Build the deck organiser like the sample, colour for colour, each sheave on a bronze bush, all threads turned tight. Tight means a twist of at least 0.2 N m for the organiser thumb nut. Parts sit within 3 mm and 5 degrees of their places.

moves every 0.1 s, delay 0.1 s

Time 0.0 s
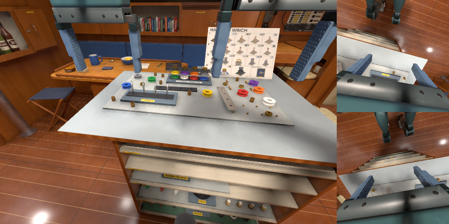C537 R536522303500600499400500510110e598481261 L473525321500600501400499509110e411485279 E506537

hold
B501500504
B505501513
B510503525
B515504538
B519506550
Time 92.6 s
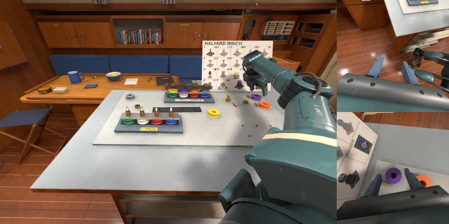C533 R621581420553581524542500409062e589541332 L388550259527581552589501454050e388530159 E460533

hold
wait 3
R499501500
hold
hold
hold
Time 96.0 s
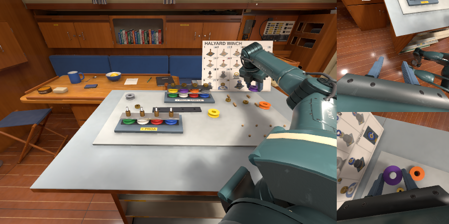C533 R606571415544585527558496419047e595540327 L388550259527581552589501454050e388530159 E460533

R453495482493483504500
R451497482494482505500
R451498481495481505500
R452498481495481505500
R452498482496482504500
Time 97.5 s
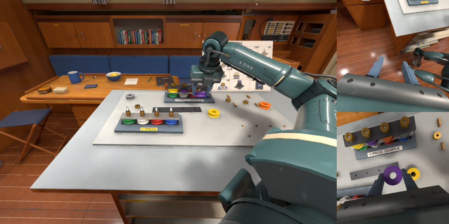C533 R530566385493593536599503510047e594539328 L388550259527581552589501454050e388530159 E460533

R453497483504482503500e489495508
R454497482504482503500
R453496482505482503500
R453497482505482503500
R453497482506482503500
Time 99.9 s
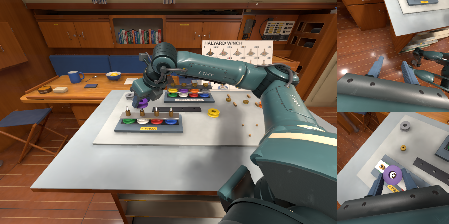C533 R476566363457581539568500574047e573536340 L388550259527581552589501454050e388530159 E460533

R500516501
R500514500
R500511500
R500512500
R500513500
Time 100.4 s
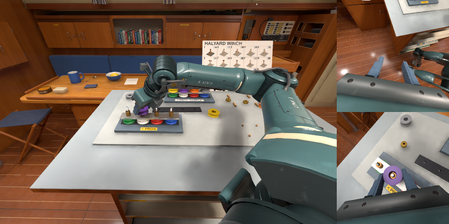C533 R476573363457581539568500574047e574538340 L388550259527581552589501454050e388530159 E460533

R500513500
R500514500
R500514500
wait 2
R500517501497500497500
R499521502496500496500
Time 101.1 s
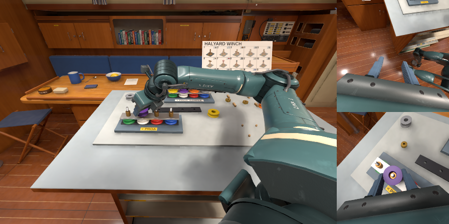C533 R475574363455580541568500574047e574539341 L388550259527581552589501454050e388530160 E460533

R498524502496500496500
R498524503496500496500
R498521503
R498517503
R500510501499500499500
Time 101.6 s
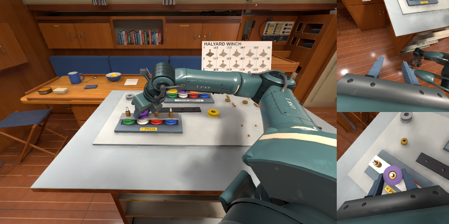C533 R475577364457582539568500574047e573540341 L388550259527581553589501454050e388530160 E460533

R501502500500500500500
R501501500500500500500
hold
hold
hold
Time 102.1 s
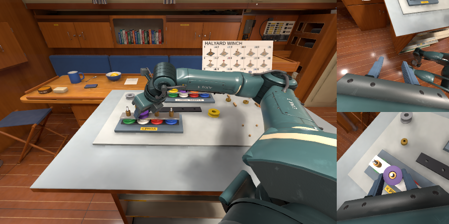C533 R476577363457581539568500574047e574540340 L388550259527581552589501454050e388530160 E460533

R500499500500500500515
R500496501
R499484502
R497472505500501500500
R492470517500503500500e485487505
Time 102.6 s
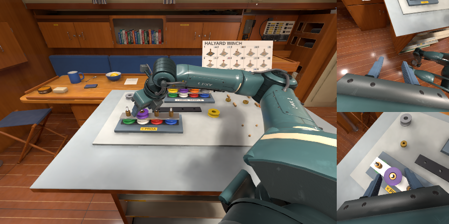C533 R475572364457581539568500573062e574539340 L388550259527581552589501454050e388530159 E460533

R486475531500504500507
R482487540500505500500
R480499544500506500500
R479507545500506500500
R479510545500506500500
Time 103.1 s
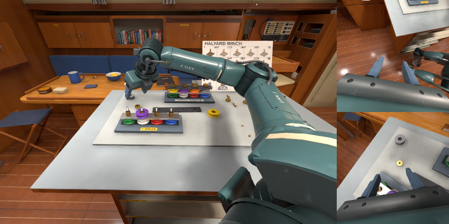C533 R467565382461582542574501567069e562535344 L388550259527581552589501454050e388530159 E460533

R479512545501506500500
R480513545501506500500
R480513545501505500500e461502502
R480514545501505500500e456501500
R480515542501506501500
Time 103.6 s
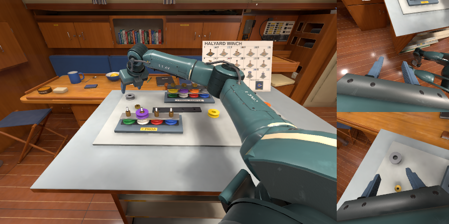C533 R455571406466582546580500559069e542536346 L388550259527581552589501454050e388530159 E460533

R482517539502506501500
R487520529
R493522517501502500500
R497515508
R499506502
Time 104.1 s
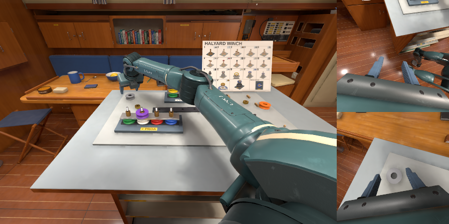C533 R448581421469581549584500554069e521540343 L388550259527581552589501454050e388530159 E460533

hold
hold
R499507500
R499513500
R499516500
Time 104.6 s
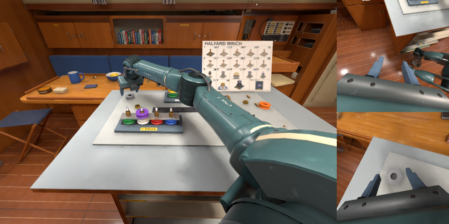C533 R448583421469581549584500553069e521541343 L388550259527581552589501454050e388530159 E460533

R500515500500500500460
R500510499500500500460
R500505500500500500460
R500502500500500500460
R500501500500500500460
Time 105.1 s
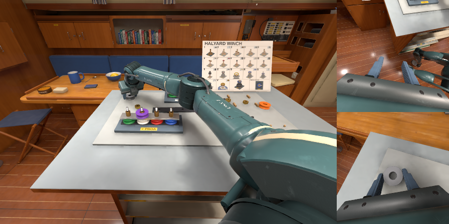C533 R448588421469581550585500553049e521544343 L388550259527581552589501454050e388530159 E460533

R500501500500500500490
R500501500500500500490
R500501500500500500490
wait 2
R506488493500499500500
R514476484500498500500
R525474475500497500500
R532481466499496500500
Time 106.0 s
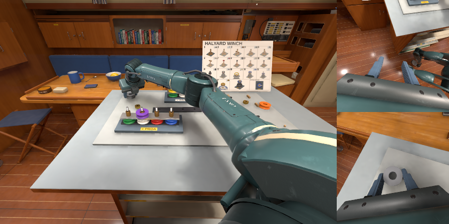C533 R451584418468581549584500555048e528542345 L388550259527581552589501454050e388530159 E460533

R536485462499495500500
R537485461499495500500
R537485460499495499500
R537485460499494499500
R537485460499494500500
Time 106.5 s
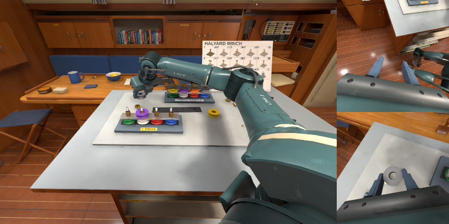C533 R471574396464581546578500562048e563539344 L388550259527581552589501454050e388530159 E460533

R538486460499495500500
R537486460499495500500
R537485460500495500500
R537485460500495500500
R536486462499494500500
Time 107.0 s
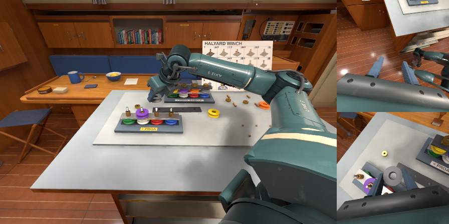C533 R492566375460581542572500569048e587539333 L388550259527581552589501454050e388530159 E460533

R528493469499495500500
R521501477500497500500
R511503487
R504501496
hold
